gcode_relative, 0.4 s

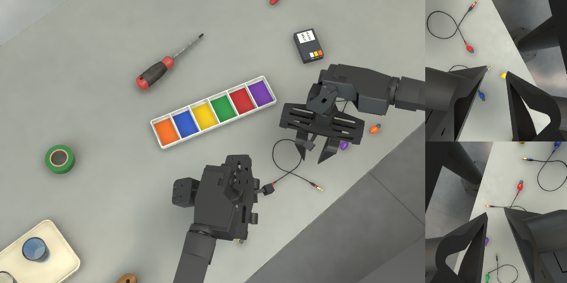R 414 -132 128, -20 23 -95, 74 67 1, 26. L 393 26 115, -13 -24 -96, -80 60 -5, 30. Camera 131 233 1240, 34 -18 -92, -54 -84 -4

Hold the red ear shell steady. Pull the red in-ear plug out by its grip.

T1 G91 G1 X15.2 Y28.2 Z-47.8 A8.5 B5.6 C-23.8 S26.6
T2 G91 G1 X18.9 Y-23.3 Z-43.2 A-10.0 B4.5 C28.4 S30.0
